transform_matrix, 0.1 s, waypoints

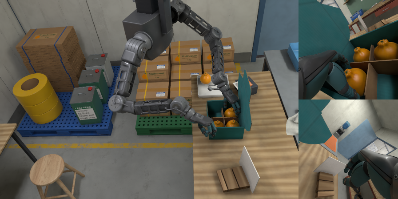R 557 -434 1128, 37 -20 -91, 92 18 34, 14, tips 15 32 124, 24 61 126, 7 61 125, -10 40 66. L 555 -53 932, 17 -8 -98, -88 43 -19, 89, tips 16 5 125, 24 -98 125, 6 -100 125, -10 -40 66. Base. Camera 860 -1213 2227, -46 55 -69, 85 51 -15
right matrix: -0.091 0.925 0.370 0.557 0.964 0.175 -0.200 -0.434 -0.250 0.338 -0.907 1.128; gripper: 0.014; thumb: 0.015 0.032 0.124; index: 0.024 0.061 0.126; middle: 0.007 0.061 0.125; ring: -0.010 0.040 0.066
left matrix: -0.438 -0.883 0.171 0.555 -0.899 0.430 -0.081 -0.053 -0.002 -0.189 -0.982 0.932; gripper: 0.089; thumb: 0.016 0.005 0.125; index: 0.024 -0.098 0.125; middle: 0.006 -0.100 0.125; ring: -0.010 -0.040 0.066
base: 0.000 0.000 0.000

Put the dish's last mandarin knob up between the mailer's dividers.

right matrix: -0.091 0.925 0.369 0.557 0.964 0.175 -0.200 -0.434 -0.249 0.338 -0.908 1.128; gripper: 0.015; index: 0.024 0.062 0.126; ring: -0.010 0.040 0.064
left matrix: -0.447 -0.878 0.170 0.546 -0.895 0.439 -0.084 -0.049 -0.001 -0.189 -0.982 0.995; gripper: 0.090; thumb: 0.015 0.005 0.124; index: 0.024 -0.098 0.126; middle: 0.006 -0.098 0.125
